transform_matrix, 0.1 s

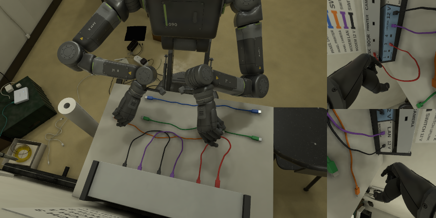R 461 -218 886, 9 -71 -69, 99 12 0, 37, tips 15 11 124, 15 82 125, 6 44 74, -10 40 66, -22 40 59. L 512 182 951, 23 69 -68, -95 30 -2, 36, tips 15 -12 124, 15 -82 126, 6 -44 74, -10 -40 66, -21 -39 59. Camera 756 89 1653, -41 -15 -90, -17 98 -9
right matrix: -0.083 0.993 0.086 0.461 0.689 0.120 -0.714 -0.218 -0.720 0.000 -0.694 0.886; gripper: 0.037; thumb: 0.015 0.011 0.124; index: 0.015 0.082 0.125; middle: 0.006 0.044 0.074; ring: -0.010 0.040 0.066; little: -0.022 0.040 0.059
left matrix: -0.194 -0.953 0.231 0.512 -0.656 0.302 0.692 0.182 -0.729 -0.017 -0.684 0.951; gripper: 0.036; thumb: 0.015 -0.012 0.124; index: 0.015 -0.082 0.126; middle: 0.006 -0.044 0.074; ring: -0.010 -0.040 0.066; little: -0.021 -0.039 0.059

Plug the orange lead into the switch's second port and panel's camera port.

right matrix: -0.017 1.000 0.017 0.454 0.694 0.024 -0.719 -0.230 -0.719 -0.001 -0.695 0.882; index: 0.015 0.083 0.125; little: -0.021 0.039 0.058
left matrix: -0.112 -0.986 0.124 0.496 -0.661 0.167 0.732 0.182 -0.742 0.000 -0.670 0.934; middle: 0.006 -0.043 0.074; little: -0.021 -0.040 0.059
